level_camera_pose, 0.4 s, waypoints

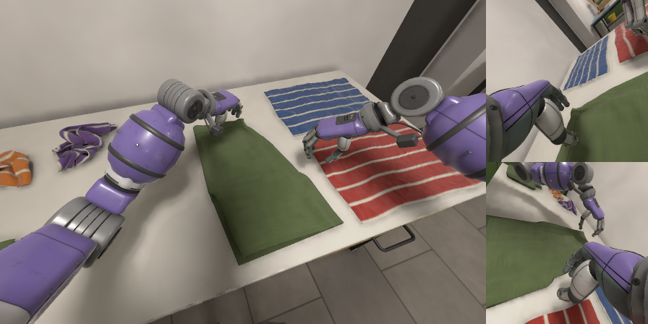R 208 391 326, -4 100 -2, -93 -3 37, 33, tips 15 23 124, 21 71 125, 4 71 125, -12 71 122. L -43 382 457, 2 95 31, -60 26 -76, 57, tips 15 -11 125, 21 -83 125, 4 -83 126, -13 -83 122. Base. Head 0 52. Camera 1280, 0 79 62, 100 0 0
R552598331496600498407497537033t500500500i500500500m500500500r500500500 L489595364502595531440526424057t500500500i500500500m500500500r500500500 B500500500 E500500

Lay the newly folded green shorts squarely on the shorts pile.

R548598332494600498418496558046t500495500i500505500m500505500r500505500 L486596353504597523462523410063t501504500i500496500m500497500r500497500 E500501
